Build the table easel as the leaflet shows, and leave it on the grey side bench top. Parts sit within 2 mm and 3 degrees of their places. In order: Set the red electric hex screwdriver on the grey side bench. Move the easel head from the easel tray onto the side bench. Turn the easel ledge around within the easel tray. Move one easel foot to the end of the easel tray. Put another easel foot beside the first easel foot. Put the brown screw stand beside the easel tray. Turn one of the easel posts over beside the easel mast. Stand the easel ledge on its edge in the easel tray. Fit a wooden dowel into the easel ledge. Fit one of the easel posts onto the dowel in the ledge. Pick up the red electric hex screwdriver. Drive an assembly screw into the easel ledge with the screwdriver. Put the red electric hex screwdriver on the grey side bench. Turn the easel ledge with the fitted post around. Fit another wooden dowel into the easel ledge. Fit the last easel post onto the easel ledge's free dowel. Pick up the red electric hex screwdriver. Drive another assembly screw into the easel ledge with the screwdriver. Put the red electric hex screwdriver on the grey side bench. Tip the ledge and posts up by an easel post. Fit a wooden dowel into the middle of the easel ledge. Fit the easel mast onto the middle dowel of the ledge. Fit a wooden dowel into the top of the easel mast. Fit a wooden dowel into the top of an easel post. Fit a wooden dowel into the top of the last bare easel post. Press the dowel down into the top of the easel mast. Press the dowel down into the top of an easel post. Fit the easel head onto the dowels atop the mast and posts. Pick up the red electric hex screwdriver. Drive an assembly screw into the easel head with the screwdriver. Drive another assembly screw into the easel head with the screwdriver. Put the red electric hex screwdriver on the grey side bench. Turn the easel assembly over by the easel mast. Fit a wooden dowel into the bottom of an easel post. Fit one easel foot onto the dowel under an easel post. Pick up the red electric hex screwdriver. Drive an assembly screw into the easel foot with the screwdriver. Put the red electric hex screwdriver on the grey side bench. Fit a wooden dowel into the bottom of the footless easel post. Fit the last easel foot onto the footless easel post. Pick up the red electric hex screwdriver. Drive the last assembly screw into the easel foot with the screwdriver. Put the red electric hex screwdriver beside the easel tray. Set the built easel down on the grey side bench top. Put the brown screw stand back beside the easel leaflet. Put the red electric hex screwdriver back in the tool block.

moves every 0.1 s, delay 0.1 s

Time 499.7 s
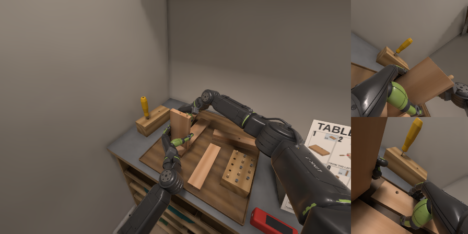C538 R508624393490599499417492555055t515512624i521582625m504583625r487584622l473579609e572576317 L505605361562498578578501438086t515505624i521396625m504412627r488407623l471404606e450629252 E487538

R503498497
R503498498
hold
hold
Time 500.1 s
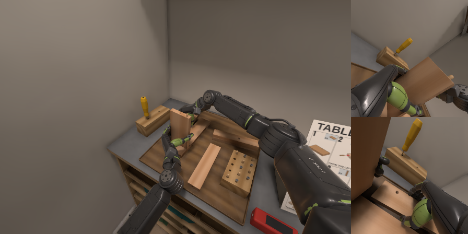C538 R510624392489599499417492555055t516513624i521583625m504583625r487584622l473579609e574576316 L505605361562498578578501438086t515505624i521397625m504412627r488407623l471404606e450629252 E487538

hold
Rt500515498i499491499m501495499
Rt500506500i500496500m500498500r500499500
Rt500499500i500501500m500501500r500501500l500501500 Lt500447497i500522504r500508501
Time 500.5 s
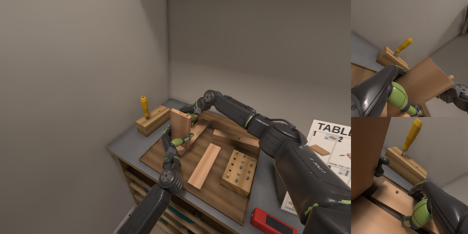C538 R510624392489599499417492555055t516513624i521583625m504583625r487584622l473579609e574576316 L505605361562498578578501438086t515505624i521397625m504412627r488407623l471404606e450629252 E487538

Rt500497500i500503500m500503500r500503500l500503500
Rt500495500i500504500m500504500r500505500l500505500
Rt500494500i500503500m500504500l500505500
Rm500502500r500501500 Lr500507500
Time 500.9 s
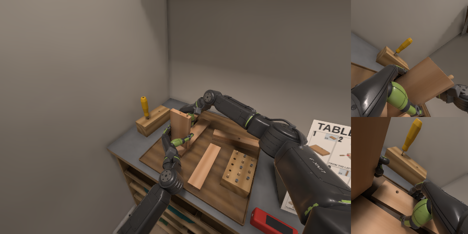C538 R510624392489599499417492555060t516512625i521587625m504588625r487588622l472583609e573576316 L505605361562498578578501438086t515505624i521397625m504412627r487407623l471404606e450629252 E487538

R500499498t500493500i501500500m500499500r500499500
Rt500492500i500499500
Rt500492499
Rt500491499
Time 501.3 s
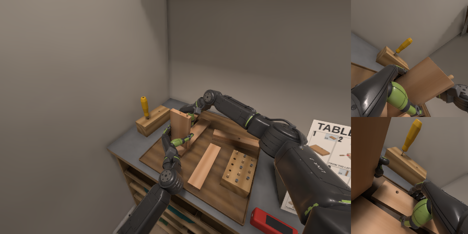C538 R509624392489599499417492555062t516511625i522587625m504588625r487588622l472585609e574576316 L505605361562498578578501438086t515505624i521397625m504412627r487407623l471404606e449629252 E487538

Rt500491499
Rt500490500
hold
Rt500490499
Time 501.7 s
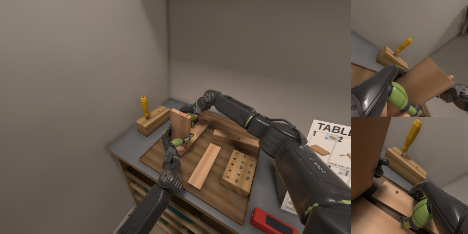C538 R509623392489599499417492555063t516509624i521587625m504587625r487588622l472585609e574576316 L505605361563498578578501437086t515506624i521397625m504412627r487407623l471404606e449629252 E487538

hold
hold
R500502498499499498500t500493500i500499500m500499500r500499500l500502500
R498505498498499497500t500502501i500496501m500498500l500504500
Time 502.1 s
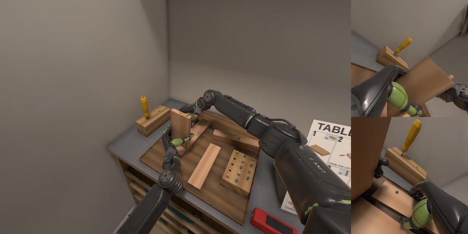C538 R509623392489599499417492555064t516508624i521587625m504587625r487588622l472585609e573576316 L505605361563498578578501437086t515506624i521397625m504412627r487407623l471404607e449629252 E487538

R498506499498500497500t500514499i499490500m500495499
R498504499498500497500t500499500i500501500m500499500
Rm500501500
R499501499t500494500m500502501
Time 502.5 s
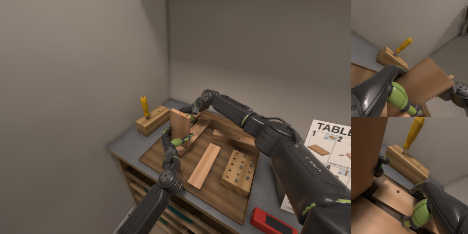C538 R509625392493600496416497555059t515511624i521585626m504585625r487587622l472589609e570575318 L505605361562498578578501438086t515505624i521396625m504412627r487407623l471404606e449629252 E487538

Rt500494500m500501500
Rt500499500i500495500m500495500r500496500l500497500
hold
Ri500495500m500495500r500495500l500497500
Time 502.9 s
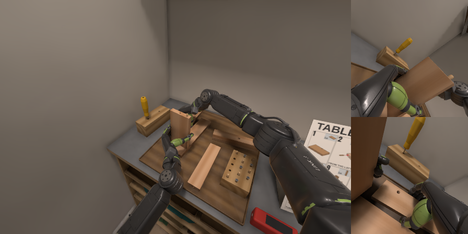C538 R509625392494600495416497555059t515510625i521584625m504583625r487585622l472586610e569575318 L505605361562498578578501438086t515505624i521397625m504412627r487407623l471404606e450629252 E487538

Rt500501500i500499500m500499500r500493500l500494500
Rt501521497i499490499m500495499
Rt503541490i499480497m500490498r500495499
Rt505553481i499473494m500485496r501493499
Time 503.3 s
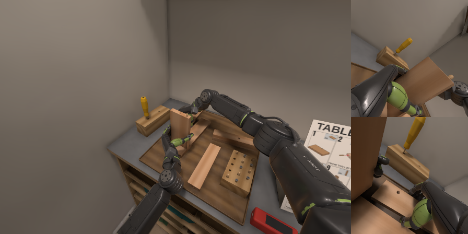C538 R509625392494600495416497555055t515511624i521581625m504582625r487581622l472580610e570575318 L505605361562498578578501438086t515505624i521396625m504412627r487407623l471404606e450629252 E487538

hold
Rt505553480i500469493m501482496r501492499l500496500 Lt499447497r501507500l501503502
hold
Rl500499500
